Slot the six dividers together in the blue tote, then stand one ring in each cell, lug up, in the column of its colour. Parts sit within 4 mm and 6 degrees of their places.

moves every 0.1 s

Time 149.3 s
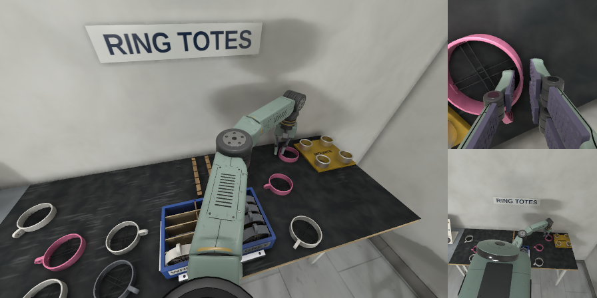C539 R566629405500600500405500531016e508572337 E487540

hold
hold
hold
hold
R500498500
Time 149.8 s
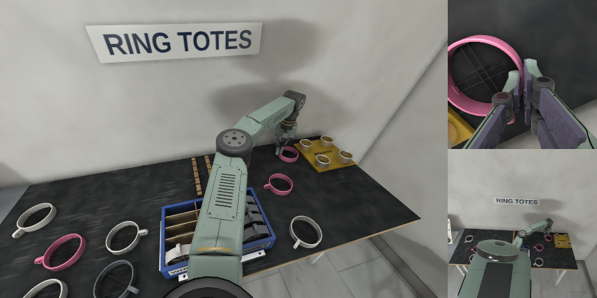C539 R566629405500600500405500531002e508572337 E487540

R500491500
R500481499500498500500
R501470496500490500500
R503466494500481500500
R504472494500474500500
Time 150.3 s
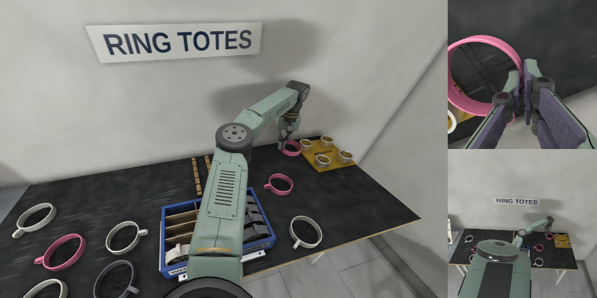C539 R567617404500600500401500517002e508567336 E487540

R506481494500470500500
R507489494500468500500
R508492495500467500500
R507494496500468500500
R507496496500468500500
